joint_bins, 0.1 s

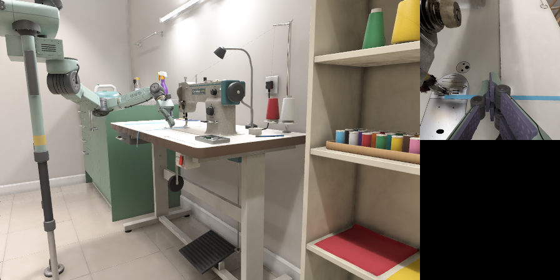R joints -59 68 78 107 77 74 44, 713 -116 792, 3 -70 -71, -100 -4 0, 0. Torso joints 581. Base. Camera 91 -1484 923, 52 84 -15, 85 -53 -1

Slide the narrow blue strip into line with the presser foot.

128 128 128 128 128 128 128 0 128 128 128 128
